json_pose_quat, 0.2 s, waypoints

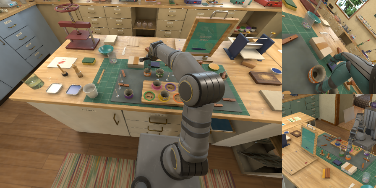R 587 174 101, -1 0 -100, 97 24 -1, 69, tips 12 -2 104, 18 80 105, 3 80 106. Base. Head 6 54. Camera 13 167 572, 58 6 -81, 10 -99 0
{"arm": {"position": [0.587, 0.174, 0.101], "rotation": [0.002, -0.617, -0.787, 0.003], "gripper": 0.069, "thumb": [0.012, -0.002, 0.104], "index": [0.018, 0.080, 0.105], "middle": [0.003, 0.080, 0.106]}, "base": [0.000, 0.000, 0.000], "head": [0.102, 0.950]}

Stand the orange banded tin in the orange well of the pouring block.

{"arm": {"position": [0.595, 0.177, 0.082], "rotation": [0.001, -0.609, -0.793, -0.001], "thumb": [0.012, -0.002, 0.105]}}
